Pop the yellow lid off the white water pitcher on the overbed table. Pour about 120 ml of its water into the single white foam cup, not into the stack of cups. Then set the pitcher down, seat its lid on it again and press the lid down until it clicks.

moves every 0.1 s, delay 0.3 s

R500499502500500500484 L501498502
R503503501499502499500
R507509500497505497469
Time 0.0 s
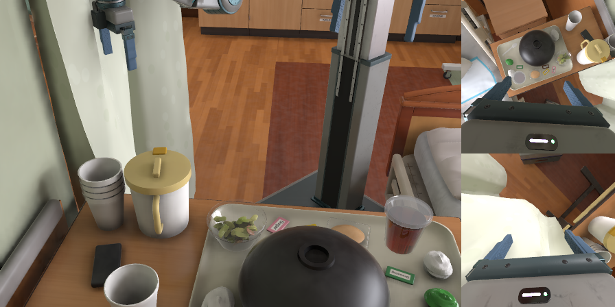C534 R433609509500600500560500420110e493587568 L553567430481590461416506555110e637466461

R513517499495510495500
R518524499494514493484
R521528500493517491500
R522528501493518490485
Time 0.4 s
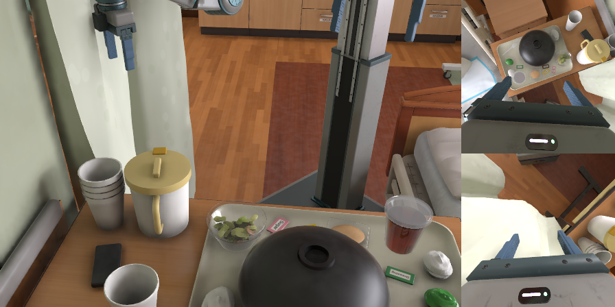C534 R434611508502600498557498418079e494588569 L553567431481590461416506555110e638466461

R521526503494519489500
R520524503494519489486
R519522505495519489500
R519520506495518489500
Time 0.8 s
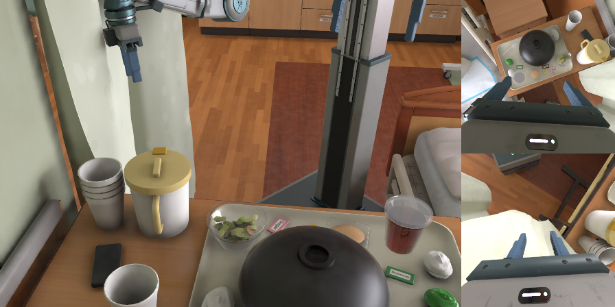C534 R441621508511599489539486409049e497594573 L553567431481590461416506555110e638466461

R518518507495518489500
R518516508496518489500
R517515509497519489500
R517513510497519488500
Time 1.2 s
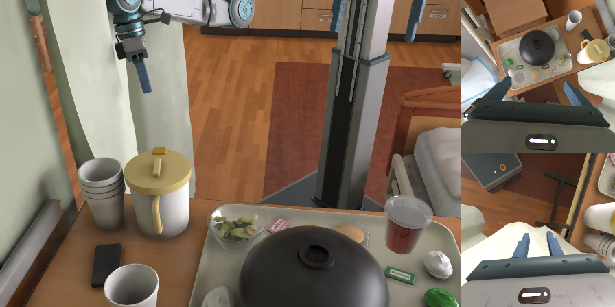C534 R448629509520596479515476404035e501600578 L553567431481590461416506555110e638466461

R517512511497518488500
R516510512497518487500
R516508513498518487500
R516507514498518487500
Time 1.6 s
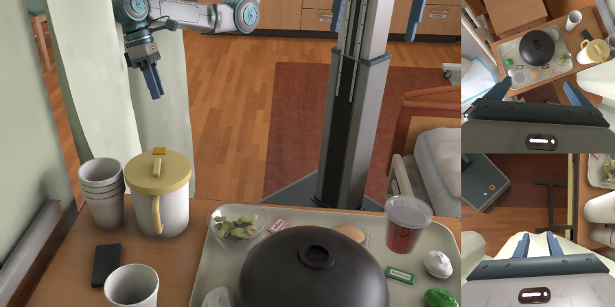C534 R454634511527591470489472405035e505606584 L553567431481590461416506555110e638466461

R516505515499517487500
R516503516499517487500
R516501517499517486500
R516501519500517486500
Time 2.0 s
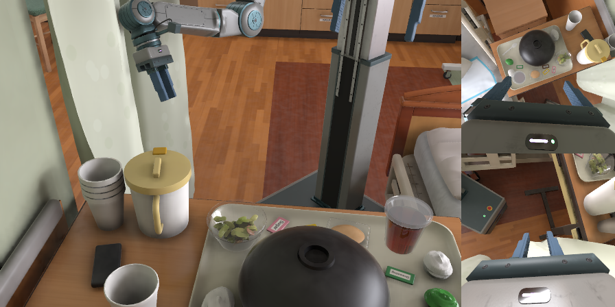C534 R460638515533586460464473411035e509612592 L553567431481590461416506555110e638466461

R516499520500516485500
R517496520500516485500
R517494522500515484500
R518492523501515484500
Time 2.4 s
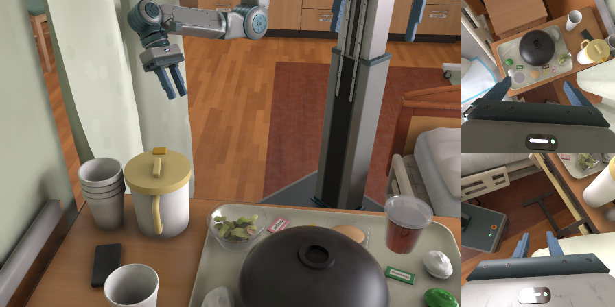C534 R465639521538580452443480421035e513616600 L553567431481590461416506555110e638466461

R517492522501513485500
R515492519501511488500
R510494514500508492500
L500499501
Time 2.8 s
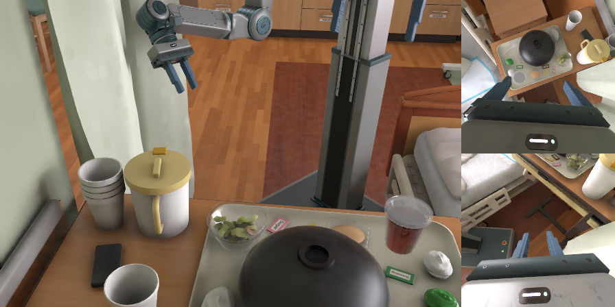C534 R472637528542572445426492433035e518620610 L553567431481590461416506555110e638466461

R502498504500501498500
hold
hold
R500499501
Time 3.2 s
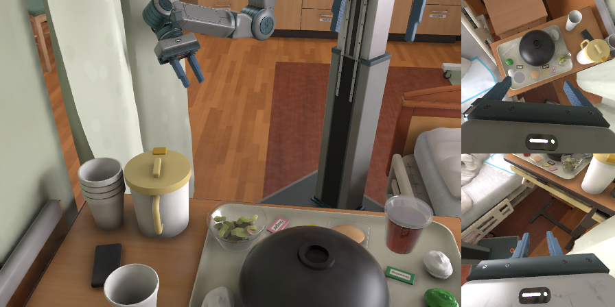C534 R475635532543568441420500440035e521622616 L553567431481590461416506555110e637466461

hold
hold
R501498502
R500498502
R500498502
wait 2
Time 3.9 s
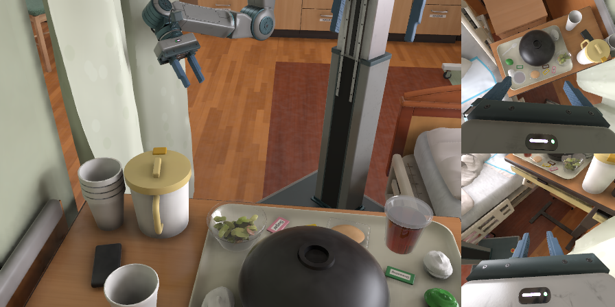C534 R475635532544568442420500440035e520622616 L553567430481590461416506555110e637466461

hold
L498499505502500502500
L494502510506499507500
L487504516511498514500
L481504522516497521500
L475502525520496526500
L472497526521496529500
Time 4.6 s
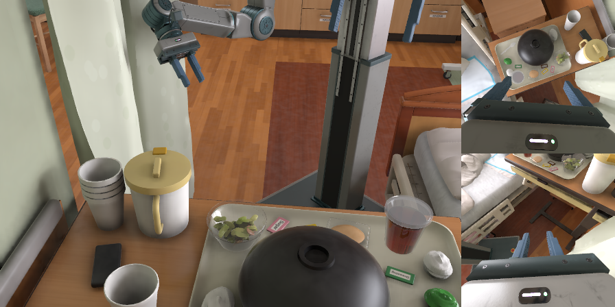C534 R475635532544568442420500440035e520622616 L552568432479591464416502555110e638467461

L472492524519496528500
R500499502 L475489520515497523500
L482490514511498516500
L490493508506499509500
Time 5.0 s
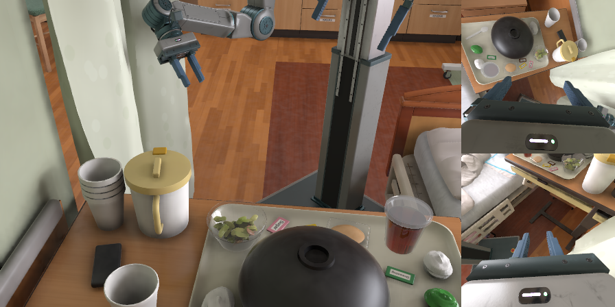C534 R475635532544568442420500440035e520622616 L544569439455587482418467547110e650480457

hold
hold
hold
hold
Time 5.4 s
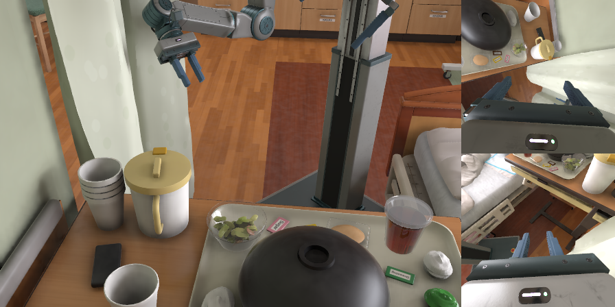C534 R475635532544568442420500440035e520622617 L537566444437577494427443538110e656491456

hold
L501498503
L501497504
hold
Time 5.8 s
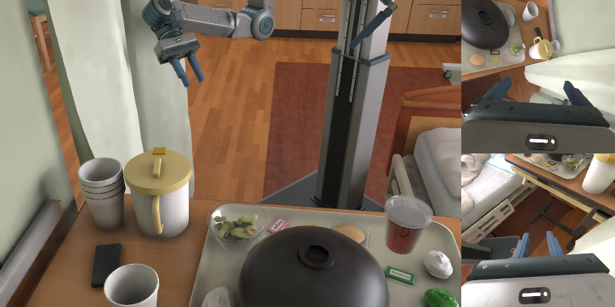C534 R475635532544568442420500440035e520622616 L537566444436577494427442538110e657493456

hold
hold
hold
L500499502
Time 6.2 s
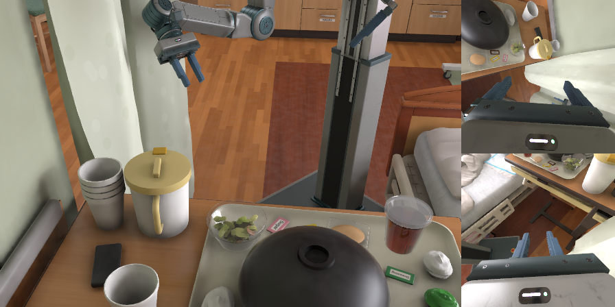C534 R475635532544568442420500440035e520622616 L537566445436577494427442538110e657494456

L498499503501500502500
L494499504502499503500
L490498505503498506500
L486498506504498507500
L482498507506498510500
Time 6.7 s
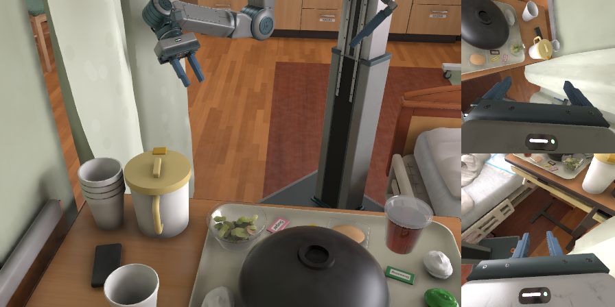C534 R475635532544568442420500440035e520622616 L537566445436576494428442538110e657493456

L479498508507497511500
L476497508508496513500
L474497509509496515500
L472497509510496516500
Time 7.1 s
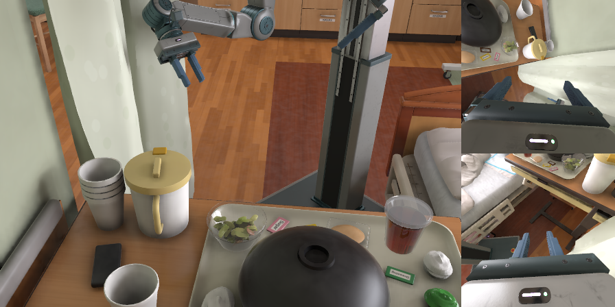C534 R475635532544568442420500440035e520622616 L532566446430571497432435533110e652488456

L472497509510495517500
L472496510510495518500
L472496510511495518500
L473496510511495519500
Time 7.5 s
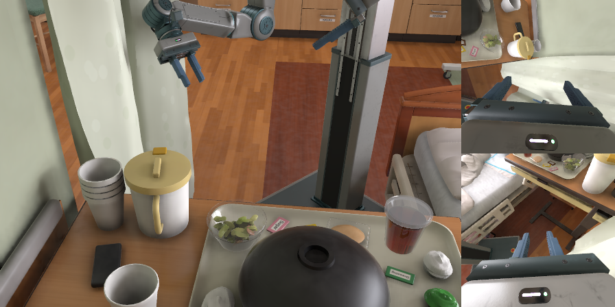C534 R475635532544568442420500440035e520622616 L523565448419559500443421522110e641480454

L475497510511495518500
L477498510510496518500
L480498510510496517500
L483498510509496517500
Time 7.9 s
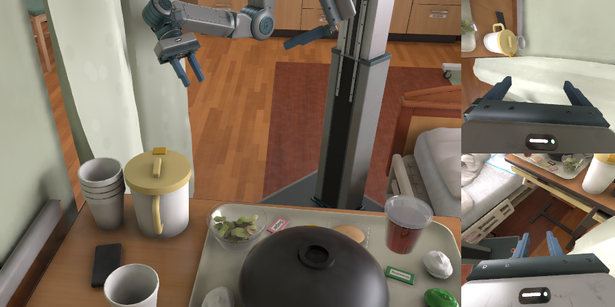C534 R475635532544568442420500440035e520622616 L513565451409540502460409507110e623474452

L486498509508496516500
L489499509507497514500
L492499508506498512500
L494499508505498510500
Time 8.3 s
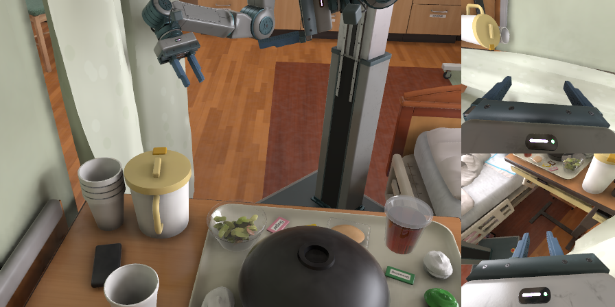C534 R475635532544568442420500440035e520622616 L506565455402521501479402493110e604474451

L496499507504499508500
L498499506503499505500
hold
hold
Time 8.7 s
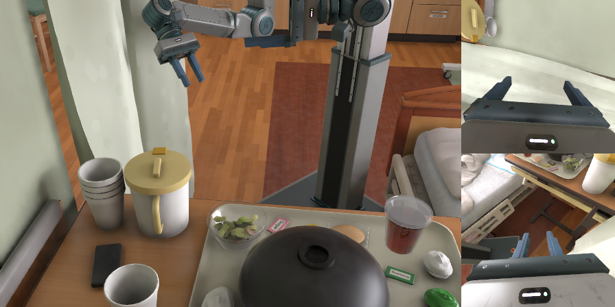C534 R475635532544568442420500440035e521622616 L502565457400506499495401484110e590477450

L501499502500500501500
hold
hold
hold
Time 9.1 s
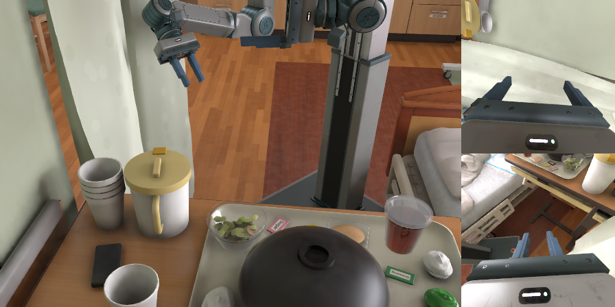C534 R475635532544568442420500440035e521622616 L502565458400501498499402481110e586479451

L500498502
L500498502
L500497502
hold
hold
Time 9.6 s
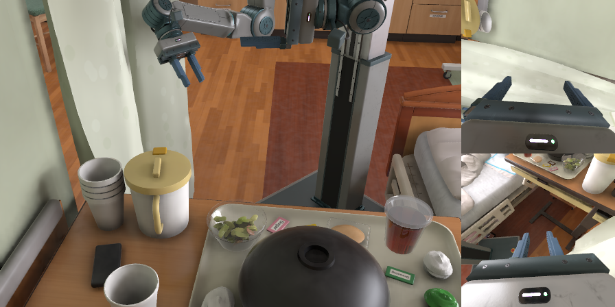C534 R475635532544568442420500440035e521622616 L502565458400500498500402481110e585479451

hold
L500499502
R500502501 L500502502
R500507501e499508499 L500507502e497509501
R500515501e499517499 L500515502e498516501
R500523501e499524499 L500522501e499524501
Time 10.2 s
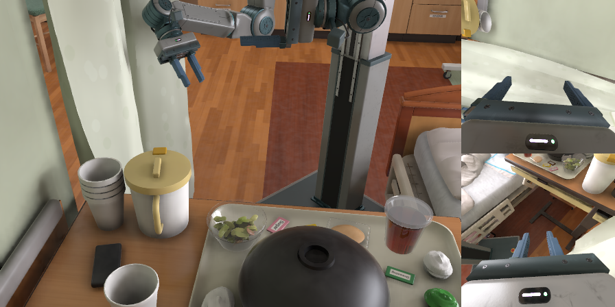C534 R475635532544568442420500440035e521622616 L502565458400500498500402481110e585479451

R500529501e500526500 L500528501e495529500
R500530501e500526501 L500529501e495529500
R500529502e500526501 L500529502e495529500
R500526502e500526500 L500526502e497527500
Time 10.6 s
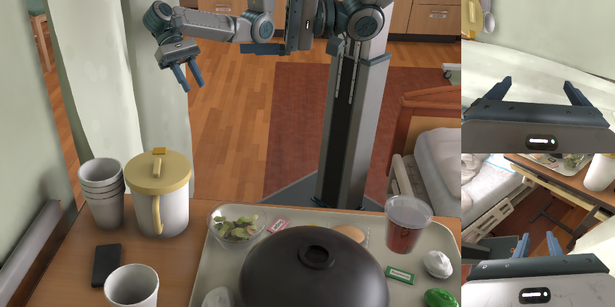C534 R475640532544568442420500440035e521627616 L502570458400501498500402481110e585484451

R501525502e500526499 L501524502e498526500
R501524501e499525499 L501524502e499526500
R500524501e499525499 L501523501e499525500
R500523501e499525499 L500523501e498525501
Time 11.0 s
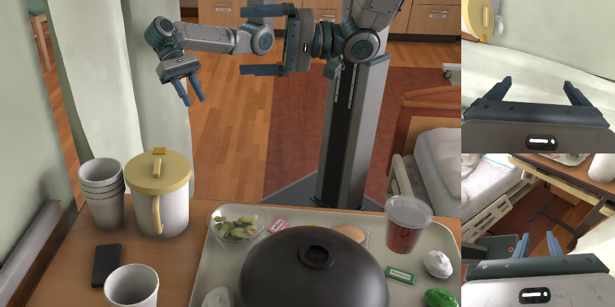C534 R475651532544568442420500440035e521636617 L501581458400501498500402481110e583494451

R500524501e499525499 L500524501e498525501
R500524501e499525499 L500524502e498525501
R500524501e499525499 L500523502e499525501
R500523501e499525499 L500523502e499525501
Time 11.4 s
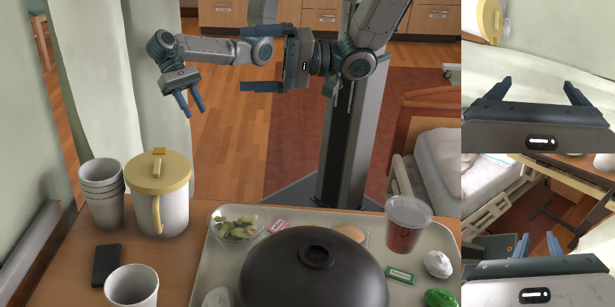C534 R475659532544568442420500440035e521645617 L502589458400500498500402481110e584503451

R500520501e498526499 L500520501e502523501
R500515501e498522498 L501515501e503518501
hold
L501501502
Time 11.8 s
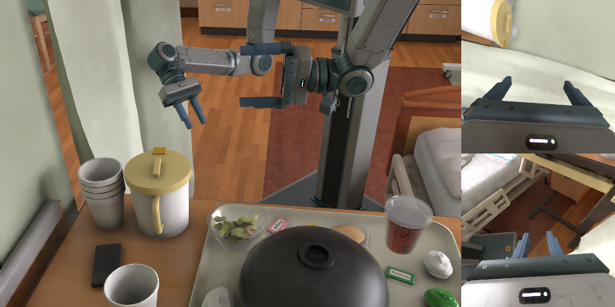C534 R475668532544568442420500440035e521654617 L502598458400501498500402481110e584512451

hold
hold
hold
hold
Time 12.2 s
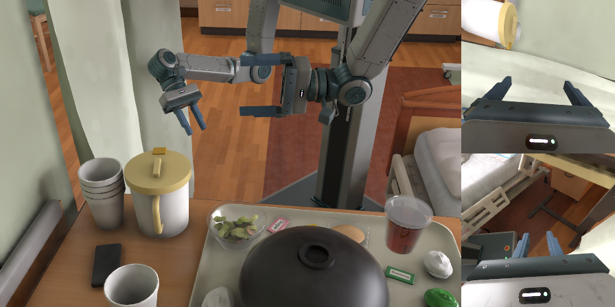C534 R475672532544568442420500440035e520660616 L502602458400500498500402481110e585516451

R505492497496501496500
R510483492493501492500
R514473488489501487500
R514468486487501485500
